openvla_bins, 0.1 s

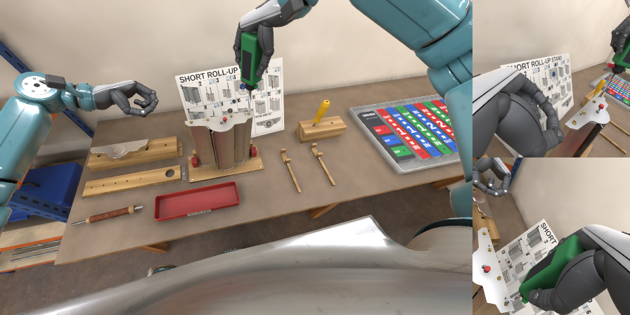R 36 -219 417, -6 56 82, -73 -59 35, 36, tips 18 19 124, 23 70 125, 6 71 124. L -218 -129 473, 82 50 27, -31 80 -52, 0, tips 18 -39 106, 19 -51 107, 7 -44 68. Base. Camera 622, 0 -55 -84

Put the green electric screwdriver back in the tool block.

128 127 127 127 124 121 54 128 128 128 128 128 128 128 128 128 128 128 128 128 128 128 1 128 128 128 128 128 128 128 128 128 128 128 128
